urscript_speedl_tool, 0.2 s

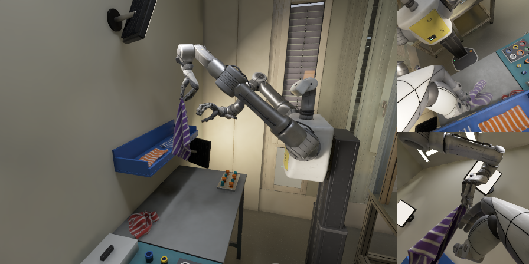R 18 266 1242, -74 47 -49, -39 -88 -26, 32, tips 15 26 134, 25 75 135, 7 76 135, -12 75 131. L -82 148 1169, -52 85 10, -83 -53 16, 0, tips 17 -45 135, 25 -56 136, 7 -54 137, -11 -51 132. Base. Camera 831, 0 28 96, 100 1 0

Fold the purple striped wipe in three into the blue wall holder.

speedl(in_tool([0.000, 0.000, 0.000, 0.00, 0.00, 0.00]), a=5) # right
rq_move(175) # right
set_thumb([0.000, 0.000, 0.000]) # right
set_index([0.000, 0.000, 0.000]) # right
set_middle([0.000, 0.000, 0.000]) # right
set_ring([0.000, 0.000, 0.000]) # right
speedl(in_tool([0.000, 0.000, 0.000, 0.00, 0.00, 0.00]), a=5) # left
rq_move(255) # left
set_thumb([0.000, 0.000, 0.000]) # left
set_index([0.000, 0.000, 0.000]) # left
set_middle([0.000, 0.000, 0.000]) # left
set_ring([0.000, 0.000, 0.000]) # left
set_base([0.000, 0.000, 0.00])
